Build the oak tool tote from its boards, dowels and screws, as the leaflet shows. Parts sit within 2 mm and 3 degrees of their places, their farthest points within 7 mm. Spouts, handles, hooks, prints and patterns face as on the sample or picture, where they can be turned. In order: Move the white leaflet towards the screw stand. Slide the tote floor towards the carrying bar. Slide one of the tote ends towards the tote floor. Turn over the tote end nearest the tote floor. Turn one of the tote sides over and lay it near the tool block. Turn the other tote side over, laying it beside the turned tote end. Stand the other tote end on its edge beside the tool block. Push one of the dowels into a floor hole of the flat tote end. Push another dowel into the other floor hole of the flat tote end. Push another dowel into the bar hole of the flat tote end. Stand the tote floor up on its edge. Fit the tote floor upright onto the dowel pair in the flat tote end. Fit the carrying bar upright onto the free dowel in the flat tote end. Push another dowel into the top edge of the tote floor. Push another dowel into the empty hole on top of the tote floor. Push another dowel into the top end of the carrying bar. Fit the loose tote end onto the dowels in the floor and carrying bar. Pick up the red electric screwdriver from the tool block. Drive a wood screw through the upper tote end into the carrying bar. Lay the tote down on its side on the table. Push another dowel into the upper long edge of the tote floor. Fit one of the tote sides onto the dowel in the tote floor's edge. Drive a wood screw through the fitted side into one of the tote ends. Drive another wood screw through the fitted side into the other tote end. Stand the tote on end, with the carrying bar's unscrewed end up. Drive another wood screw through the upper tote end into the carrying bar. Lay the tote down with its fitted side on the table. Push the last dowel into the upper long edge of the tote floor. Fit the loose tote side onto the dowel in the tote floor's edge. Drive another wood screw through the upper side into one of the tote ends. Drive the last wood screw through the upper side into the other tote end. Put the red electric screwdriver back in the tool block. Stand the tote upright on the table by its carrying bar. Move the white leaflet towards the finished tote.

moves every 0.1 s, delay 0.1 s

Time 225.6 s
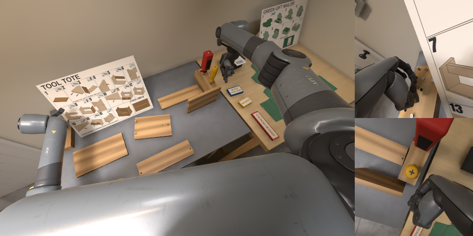C563 R564636376512552415491585551000t523544580i524547624m506544575r487540567e569567318 L344659318496600502590505456000t517465607i525446609m506455564r486457556e406613223 E491562

L503462500500501500500i500505496
L506459501500502500500
L512460501500504500500
L520464502500507500500t502495498e495495494
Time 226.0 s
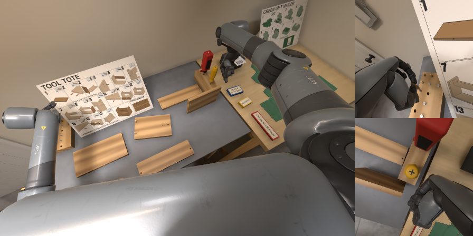C562 R564636376512552415491585551000t523544581i524547624m506544575r487540567e569567318 L346645318495600502589505455000t517465607i525446609m506455564r486457556e404611223 E491562

L530475502500510500500t502496499i500505497e498497490
L538486503500512500500t502495499i500506497
L542495503500513499500t502494498i500507496
L543499503500514499500t502493497
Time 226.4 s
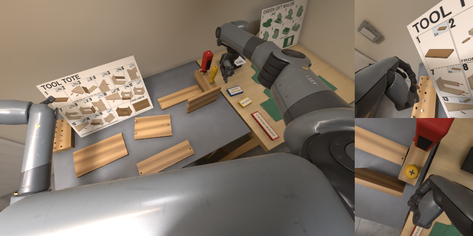C562 R564636376512552415491585551000t523544580i524547624m506544575r487540567e568567318 L358634319495600503582506443000t517465607i525446609m506455564r486457556e404611219 E491562

L543500504500514500500t502494498
L543501504499514500500t501495498i499506496
L543501504500514499500t501496499i499505497e503499491
L543500503500514499500
